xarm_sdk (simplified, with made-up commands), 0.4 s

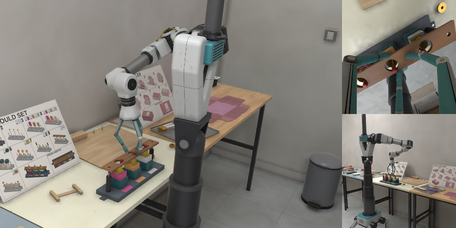R 295 -183 933, -15 -7 -99, -90 -40 17, 47, tips 0 -31 199, 22 13 198, -28 17 199. Base. Camera -387 1265 1705, 32 -88 -35, -92 -38 9
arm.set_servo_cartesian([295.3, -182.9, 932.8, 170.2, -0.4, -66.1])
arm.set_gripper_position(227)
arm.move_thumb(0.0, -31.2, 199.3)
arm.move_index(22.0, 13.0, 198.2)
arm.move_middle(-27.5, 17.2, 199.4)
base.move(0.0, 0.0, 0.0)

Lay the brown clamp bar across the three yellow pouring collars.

arm.set_servo_cartesian([294.5, -183.3, 912.1, 169.8, -0.9, -66.1])
arm.set_gripper_position(155)
arm.move_thumb(0.0, -28.2, 199.1)
arm.move_index(21.7, 12.9, 198.1)
arm.move_middle(-22.8, 11.8, 198.2)
base.move(0.1, -0.1, 0.0)
